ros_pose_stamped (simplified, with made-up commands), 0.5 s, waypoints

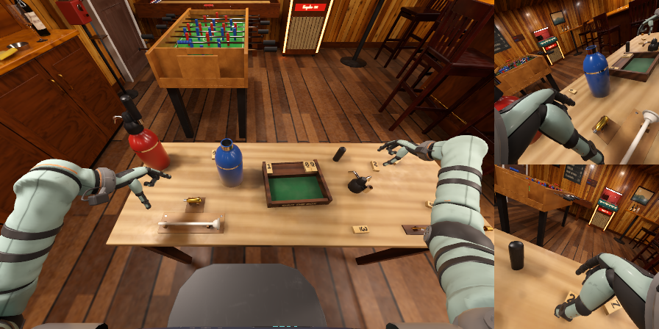R 554 -540 78, 8 39 -92, 98 -18 0, 42, tips 13 2 104, 13 76 106, 5 37 62. L 365 256 153, -12 -40 -91, -96 29 0, 61, tips 13 11 103, 13 -89 104, 5 -37 62. Base. Head 0 46. Camera 137 -1 580, 60 0 -80, 0 -100 0
right_pose: {position: {x: 0.5543, y: -0.5403, z: 0.0777}, orientation: {x: -0.752, y: -0.626, z: -0.158, w: 0.130}}
right_gripper: {position: 0.0417}
right_thumb: {thumb_x: 0.0129, thumb_y: 0.0023, thumb_z: 0.1045}
right_index: {index_x: 0.0127, index_y: 0.0764, index_z: 0.1056}
right_middle: {middle_x: 0.0054, middle_y: 0.0366, middle_z: 0.0621}
left_pose: {position: {x: 0.3646, y: 0.2559, z: 0.1534}, orientation: {x: 0.580, y: -0.786, z: 0.128, w: 0.173}}
left_gripper: {position: 0.0607}
left_thumb: {thumb_x: 0.0127, thumb_y: 0.0106, thumb_z: 0.1032}
left_index: {index_x: 0.0133, index_y: -0.0888, index_z: 0.1039}
left_middle: {middle_x: 0.0053, middle_y: -0.0366, middle_z: 0.0624}
base: {forward: 0.0000, left: 0.0000, turn_left: 0.000}
head: {pan: -0.001, tilt: 0.800}

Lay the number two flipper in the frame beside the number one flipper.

right_pose: {position: {x: 0.5551, y: -0.5569, z: 0.0437}, orientation: {x: -0.754, y: -0.622, z: -0.164, w: 0.136}}
right_gripper: {position: 0.0420}
right_thumb: {thumb_x: 0.0130, thumb_y: 0.0019, thumb_z: 0.1045}
right_index: {index_x: 0.0127, index_y: 0.0766, index_z: 0.1056}
right_middle: {middle_x: 0.0054, middle_y: 0.0367, middle_z: 0.0614}
left_pose: {position: {x: 0.3646, y: 0.2560, z: 0.1533}, orientation: {x: 0.580, y: -0.786, z: 0.128, w: 0.174}}
left_gripper: {position: 0.0604}
left_thumb: {thumb_x: 0.0127, thumb_y: 0.0102, thumb_z: 0.1033}
left_index: {index_x: 0.0137, index_y: -0.0890, index_z: 0.1043}
left_middle: {middle_x: 0.0053, middle_y: -0.0367, middle_z: 0.0625}
base: {forward: 0.0001, left: 0.0001, turn_left: 0.000}
head: {pan: -0.003, tilt: 0.802}
